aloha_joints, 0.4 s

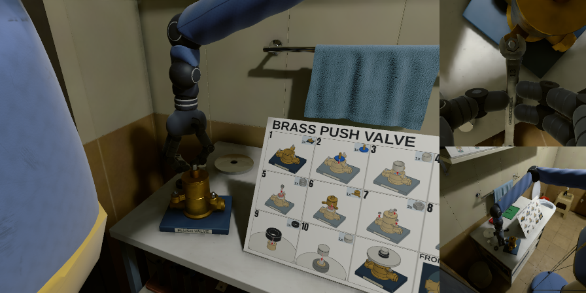R joints 82 13 -108 93 -68 -7 28, 693 83 885, -2 4 -100, -78 63 5, 6, tips 0 -16 159, 15 12 161, -15 12 160. Torso joints 873. Camera 69 -281 1276, 84 36 -42, 37 -93 -4
[1.433, 0.226, -1.884, 1.620, -1.194, -0.124, 0.494, 0.04, 0.000, -0.016, 0.159, 0.015, 0.012, 0.161, -0.015, 0.012, 0.160, 0.873]

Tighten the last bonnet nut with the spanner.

[1.398, 0.266, -1.829, 1.611, -1.228, -0.170, 0.828, 0.00, 0.000, -0.005, 0.153, 0.015, 0.005, 0.156, -0.015, 0.003, 0.156, 0.873]
